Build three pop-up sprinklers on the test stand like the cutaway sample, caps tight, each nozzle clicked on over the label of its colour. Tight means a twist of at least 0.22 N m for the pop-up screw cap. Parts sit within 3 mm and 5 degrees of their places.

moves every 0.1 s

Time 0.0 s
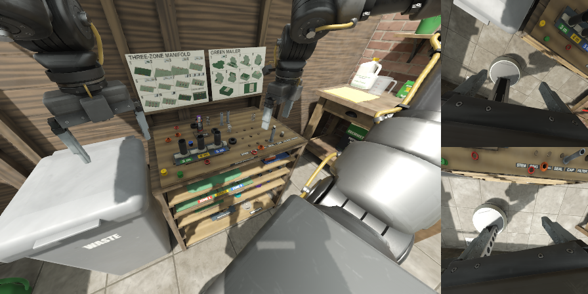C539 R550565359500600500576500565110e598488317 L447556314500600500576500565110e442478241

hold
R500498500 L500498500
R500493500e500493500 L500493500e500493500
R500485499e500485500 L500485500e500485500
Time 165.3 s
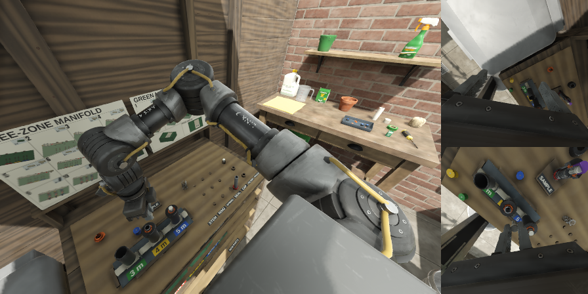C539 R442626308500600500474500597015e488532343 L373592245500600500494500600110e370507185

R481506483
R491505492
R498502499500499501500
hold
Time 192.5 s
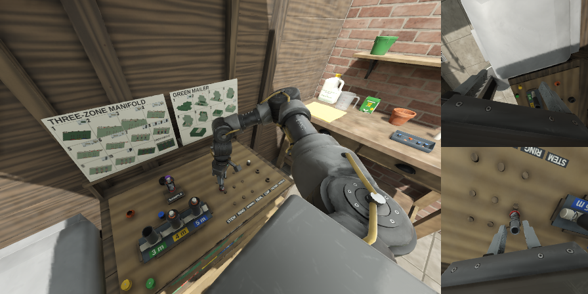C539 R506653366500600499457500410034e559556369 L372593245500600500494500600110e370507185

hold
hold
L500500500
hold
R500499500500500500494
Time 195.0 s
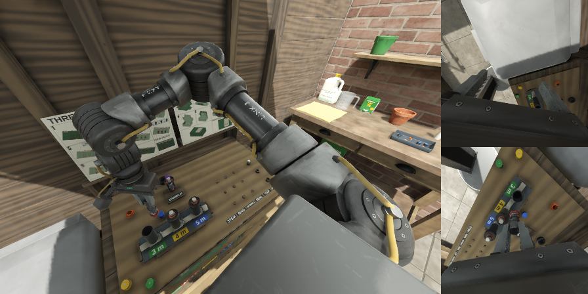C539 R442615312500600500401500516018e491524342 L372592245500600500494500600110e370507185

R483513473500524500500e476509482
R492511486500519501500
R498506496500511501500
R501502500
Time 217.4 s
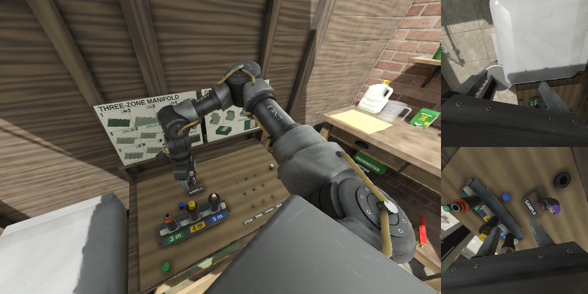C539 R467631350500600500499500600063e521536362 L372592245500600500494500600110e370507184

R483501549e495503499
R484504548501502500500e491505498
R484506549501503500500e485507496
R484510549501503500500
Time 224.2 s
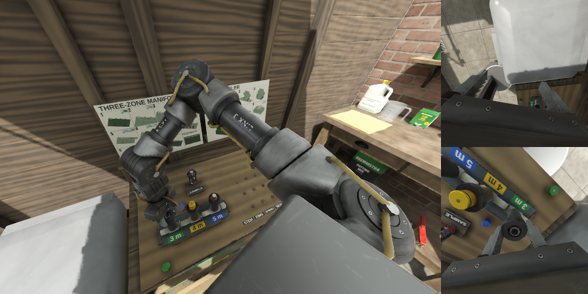C539 R454644316500600500474500404047e490533344 L372592245500600500494500600110e370507185

hold
hold
hold
R501501500500522500500
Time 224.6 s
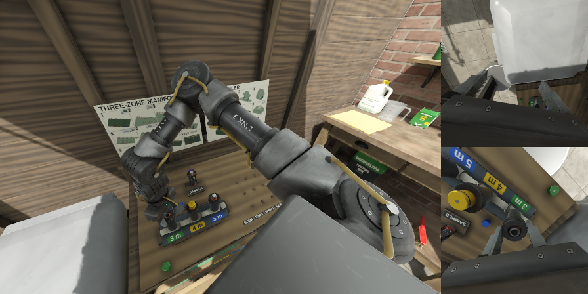C539 R454645316500600500474500404047e490533345 L372592245500600500494500600110e370507185

R501501500501544500500
R501501500500554500500e502508504
R501501500500556500500
R501501500500555500500
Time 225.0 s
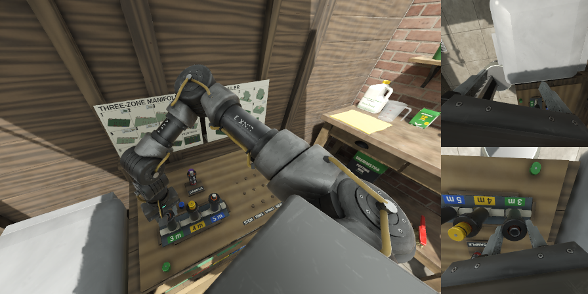C539 R454645316500600500417500444047e491536346 L372592245500600500494500600110e370507185

R501501500500555500500
R501501500500555500500e502509504
R501501500500555500500
R501501500500556499500
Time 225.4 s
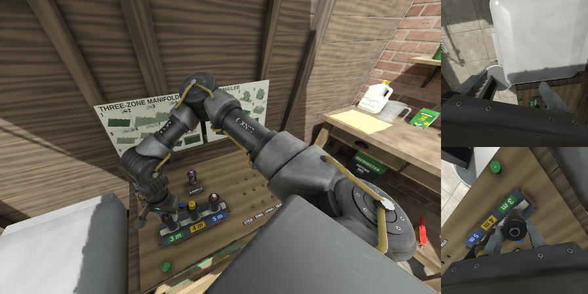C539 R454645316500600500402500521047e492541349 L372592245500600500494500600110e370507185

R501501500500555500500e502509503
R501501500500555500500
R501501500500555499500
R501501500500555500500e503510504
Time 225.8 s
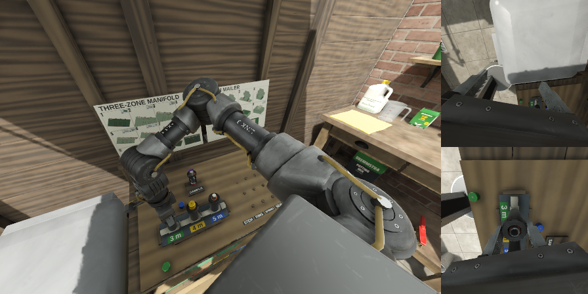C539 R454645316500600500447500585047e493544350 L372592245500600500494500600110e370507185

R501501500500555500500
R501501500499555500500
R501501500499551500500e503508503
R501501500500533500500
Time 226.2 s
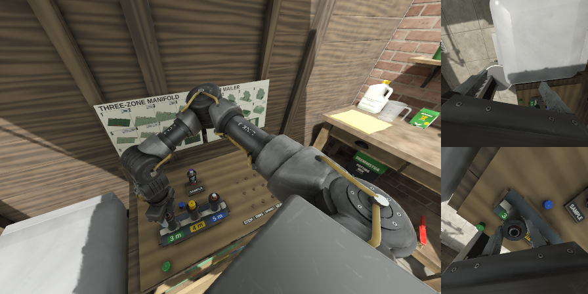C539 R454645316500600500522500597047e494548352 L372592245500600500494500600110e370507185

hold
hold
hold
R501501500500500500510
hold
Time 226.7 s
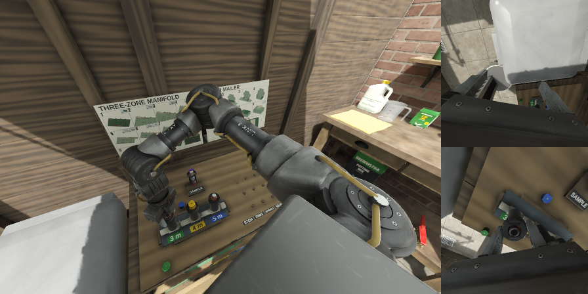C539 R454645316500600500533500594047e494548352 L372592245500600500494500600110e370507185

hold
hold
R500500500500489500500
R500500500500468500500
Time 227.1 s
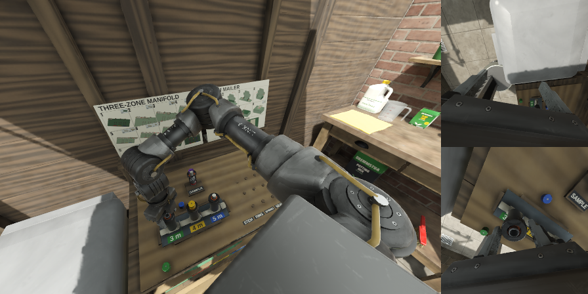C539 R454645316500600500527500596057e494548352 L372592245500600500494500600110e370507185

R500499500500452500500e499492499
R500499500500447500500
R500500500500446500500e496490495
R500500500500447500500
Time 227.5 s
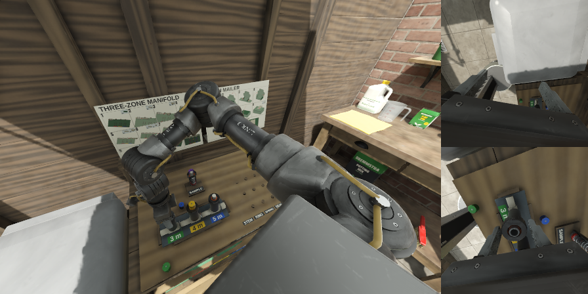C539 R454646316500600500455500589057e493545351 L372593245500600500494500600110e370507185

R500499500500446500500
R500499500500446500500e497490496
R501500500500446500500
R500500500500447500500
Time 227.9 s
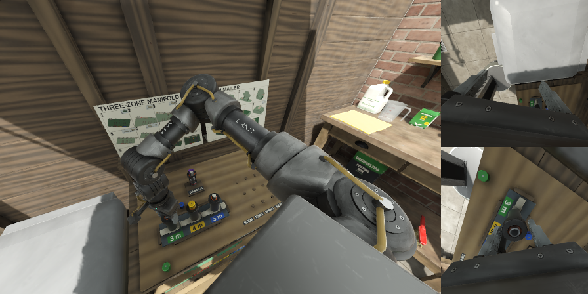C539 R454645316500600500405500531057e492541349 L372592245500600500494500600110e370507185

R500500500500447500500e496489494
R500500500500448500500
R500499500500447500500
R500499500500446500500
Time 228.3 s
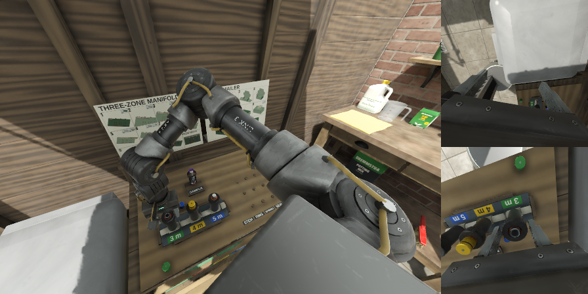C539 R454645316500600500411500455057e491537347 L372592245500600500494500600110e370507185

R501500500500446500500
R500500500500446500500e496490494
R500500500500447500500
R500500500500447500500e500499500
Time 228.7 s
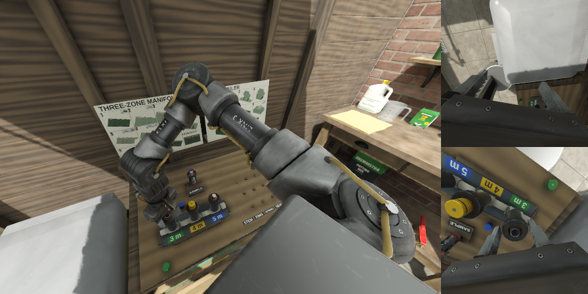C539 R454645316500600500469500405057e489534344 L372592245500600500494500600110e370507185

R500500500500446500500
R500499501500447500500
R500499500500447500500e501501501
R500500500500447500500
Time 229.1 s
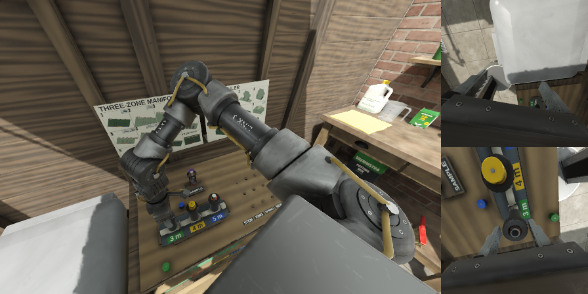C539 R454645316500600501547501412057e489534344 L372592245500600500494500600110e370507185

R501500500500447500500
R500499500500447500500e502501502
R500500499500446500500
R501501500499447500500
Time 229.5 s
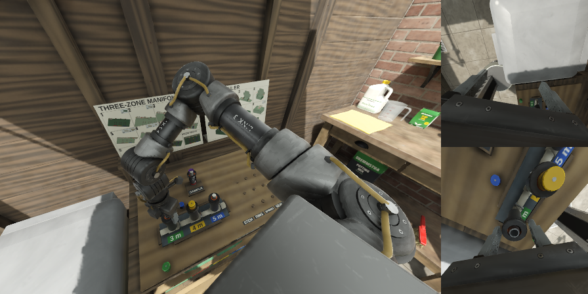C539 R454645316500600500595501470057e490534345 L372592245500600500494500600110e370507185

R500500500500446500500
R500499500500447500500
R500499499500458500500
R501500500500479500500
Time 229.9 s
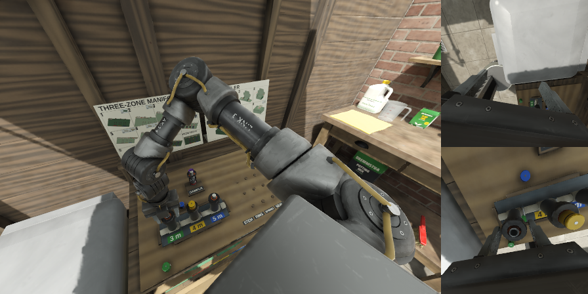C539 R454645316500600500591500541057e489531343 L372592245500600500494500600110e370507185

hold
R500500501
hold
R500500500500500500486
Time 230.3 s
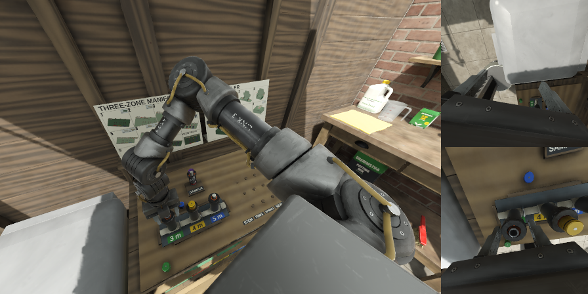C539 R454645316499600500589501546057e489531343 L372592245500600500494500600110e370507185

hold
hold
hold
hold
hold
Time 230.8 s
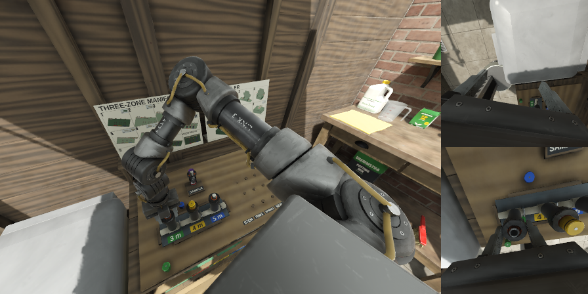C539 R454645316499600500589501546047e489531343 L372592245500600500494500600110e370507185

R501500500500513500494
R501500500500535500500
R501500500500550499500
R501500500500554500500
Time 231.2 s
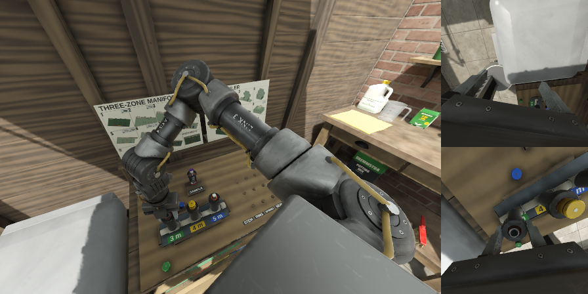C539 R454645316499600500600501505047e490534345 L372592245500600500494500600110e370507185

R501500500500556500500e502507504
R501500500500556499500
R501500500500556500500
R501500500500557500500
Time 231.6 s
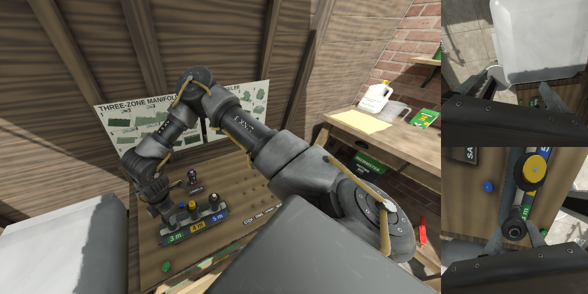C539 R454645316499600500571501430047e491537347 L372592245500600500494500600110e370507185

R501500500500556500500
R501500500500556500500e502508504
R501500500500556500500
R501500500500556500500
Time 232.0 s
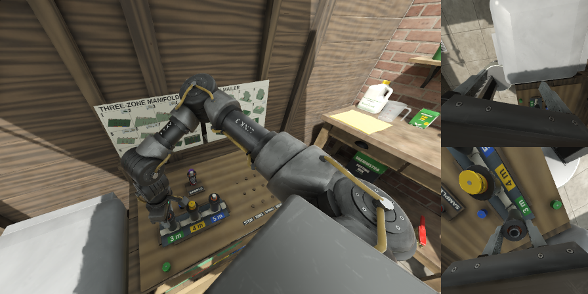C539 R454646316500600501497501400047e492542349 L372593245500600500494500600110e370507185

R501500500500556500500e503509504
R501500500500556500500
R501500500500556500500e503507504
R501500500500556500500
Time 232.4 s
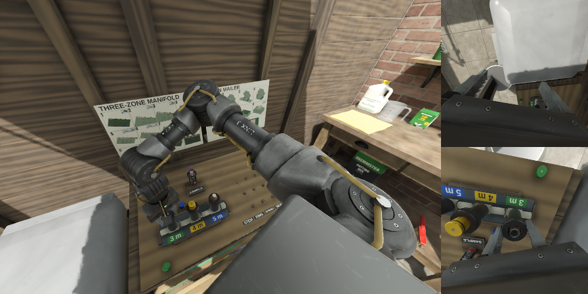C539 R454645316500600500424500435047e493546350 L372592245500600500494500600110e370507185

R501500500500555500500
R501500500500556500500e502508502
R501500500500557500500
R501500500500556500500
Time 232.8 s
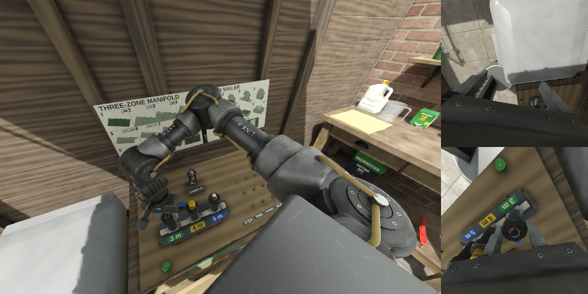C539 R454645316501600500401500511047e494549352 L372592245500600500494500600110e370507185

R501500500500556500500
R501500500500556500500e501502501
R501500500500556500500e500494500
R501500500500556500500
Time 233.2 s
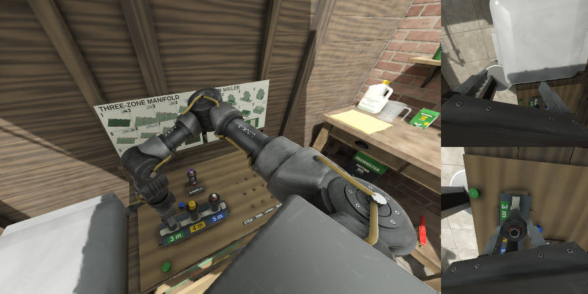C539 R454646316500600500440501580047e495551352 L372592245500600500494500600110e370507185

R501500500500556500500e502504502
R501500500500556500500
R501500500500544500500
R501500500500522500500
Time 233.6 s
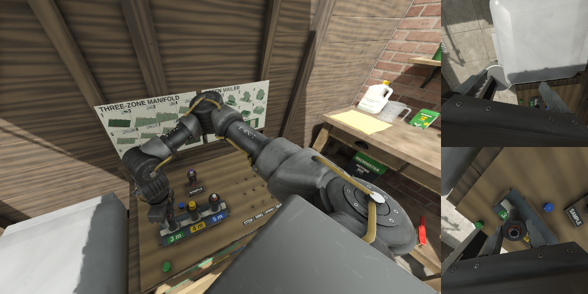C539 R454646316500600499512501599047e496554353 L372593245500600500494500600110e370508185

hold
hold
R501500500500500500510
hold
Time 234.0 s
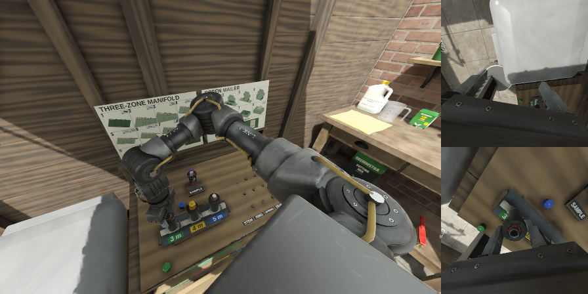C539 R454646316500600499518501598047e496554353 L372593245500600500494500600110e370508185

hold
R500500500
R500500500500496500500
R500500500500477500500
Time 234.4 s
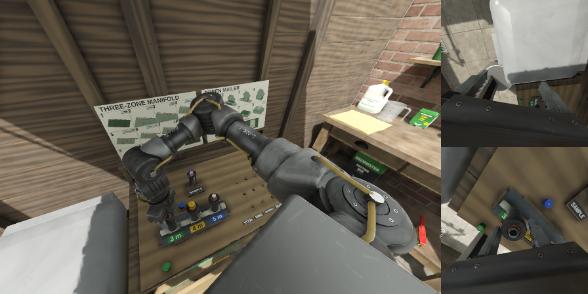C539 R454646316500600499516501599057e496554353 L372593245500600500494500600110e370508185

R500500500500456500500e497491497
R500500500500446500500
R500499500500444500500
R500499500500444500500
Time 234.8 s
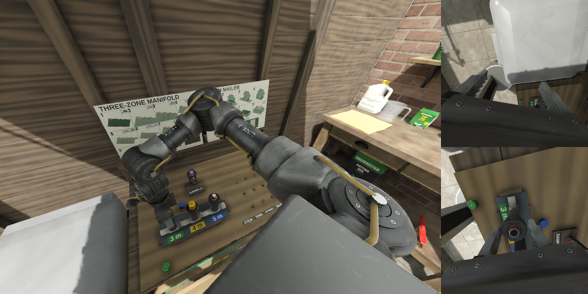C539 R454646316500600499446501584057e495550352 L372592245500600500494500600110e370507185

R500500500500445500500e497489497
R500500500500445500500
R500499500500444501500
R500499500500445501500
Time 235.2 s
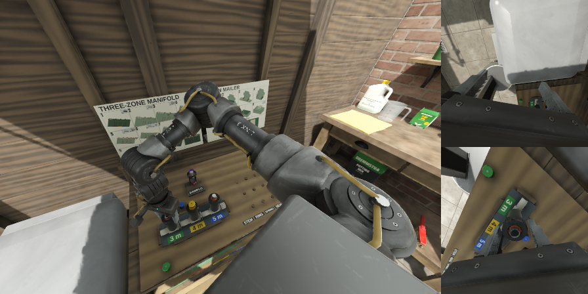C539 R454646316500600500402500518057e494546351 L372592245500600500494500600110e370507185

R500500500500444500500e497489496
R501500500500444500500
R500500500500444500500
R500500500500444500500
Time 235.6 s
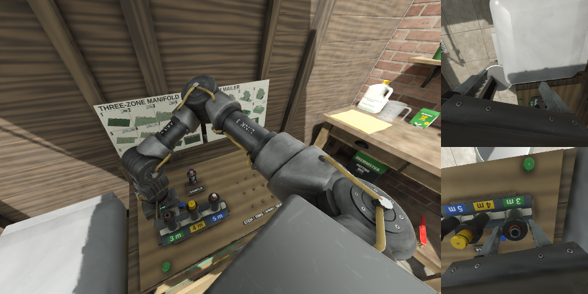C539 R454645316500600500420500440057e492542349 L372592245500600500494500600110e370507185

R500500500500444500500e496490495
R500499500500444500500
R500500500500444500500
R500500500500445500500e497490495
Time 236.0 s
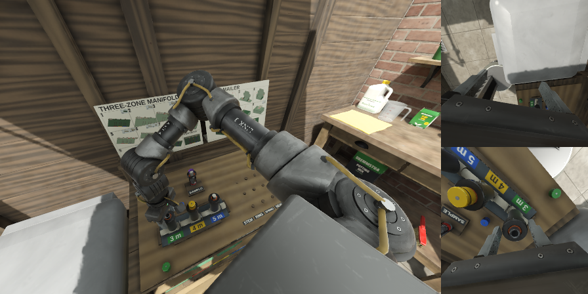C539 R454646316500600500490500400057e491539347 L372592245500600500494500600110e370507185

R500500500500445500500
R501500500500444500500
R500499500500444500500
R500499500500444500500e501497500
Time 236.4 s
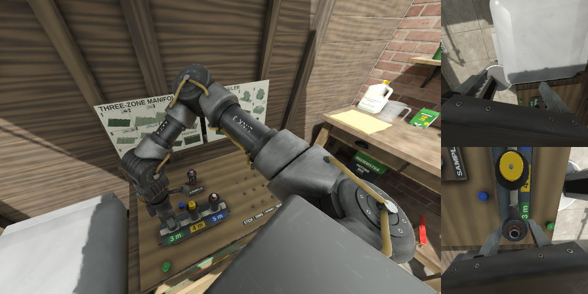C539 R454646316500600501566501425057e489535345 L372592245500600500494500600110e370507185

R500500500499445500500
R501501500499444500500
R500500500500444500500e500499500
R500500500500445500500e501502502
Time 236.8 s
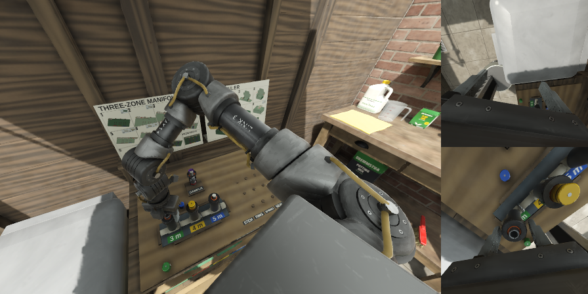C539 R454645316500600500600500498057e489534345 L372592245500600500494500600110e370507185

R500500500500448500500
R501500500500466500500
hold
R500499500500498500500
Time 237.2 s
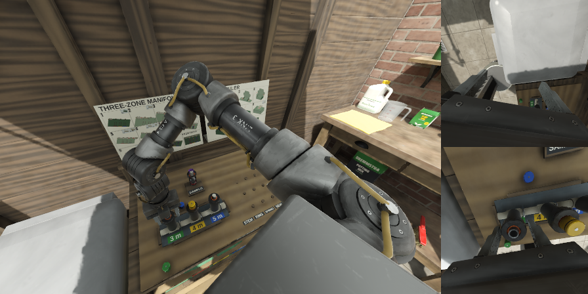C539 R454646316500600500589500546057e489534345 L372592245500600500494500600110e370507185

hold
hold
R500500500500500500486
hold
hold
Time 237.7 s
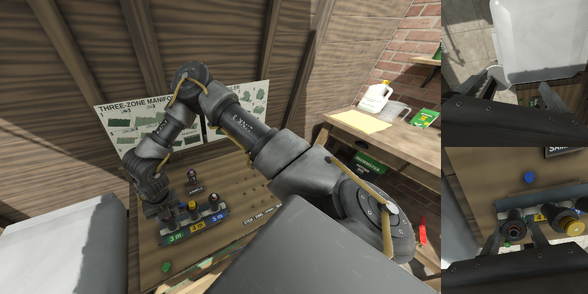C539 R454646316500600500589500546048e489534345 L372592245500600500494500600110e370507185

hold
hold
hold
R501500500500504500494
R501500500500523500500
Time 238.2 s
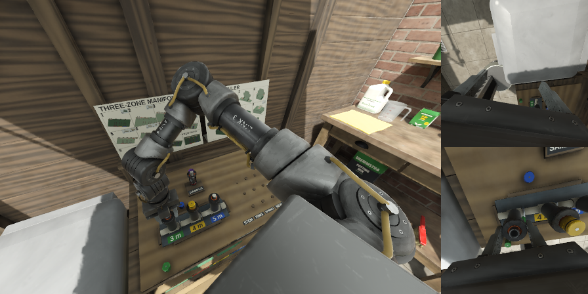C539 R454646316500600500590500544047e489534345 L372592245500600500494500600110e370507185

R501500500500544500500
R501500500500554500500
R501500500500556500500
R501500500500556500500e502507503
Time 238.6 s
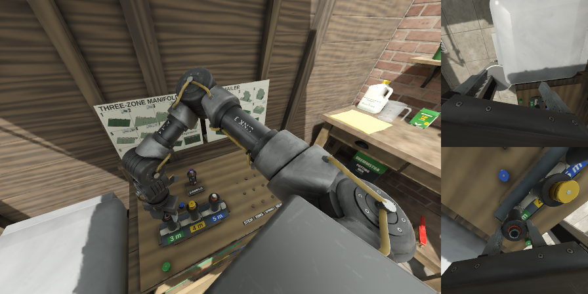C539 R454646316500600500597500474047e491538347 L372592245500600500494500600110e370507185

R500500500500556500500
R500500500500556500500
R500500500500555500500
R500500500500556500500
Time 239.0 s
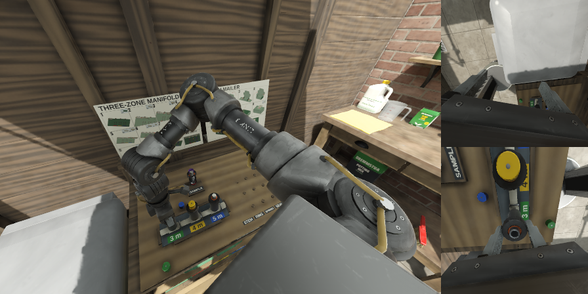C539 R454645316500600500547500411047e492541349 L372592245500600500494500600110e370507185

R500500500500556500500
R500500500500556500500e502507503
R500500500500556500500
R500500501500556500500
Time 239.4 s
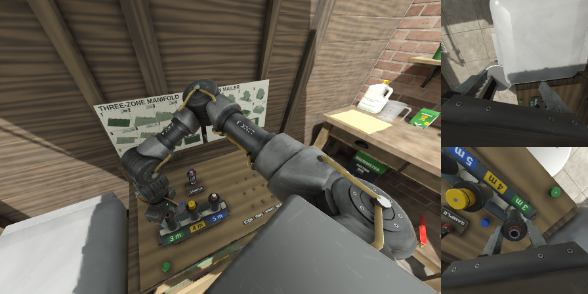C539 R454646316500600500467500405047e493545350 L372592245500600500494500600110e370507185

R500500501500557500500
R501501501500556500500e501507501
R501501501500556500500
R501501501500556500500
